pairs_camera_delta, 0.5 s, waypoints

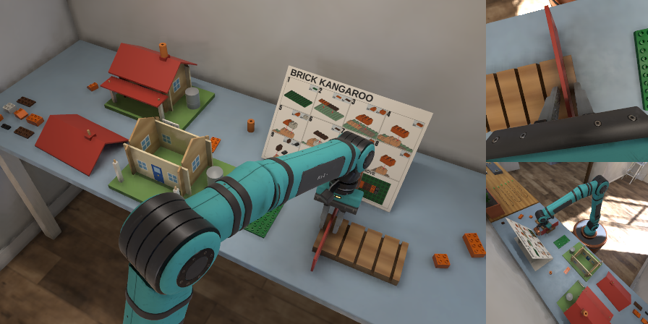R 229 169 1103, -15 86 48, -90 -32 30, 26. Base. Camera 977, 0 -68 -74

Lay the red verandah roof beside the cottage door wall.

position x=+0 y=-1 z=-2 grip=-26 | base forward=+0 left=+0 turn_left=+0.0
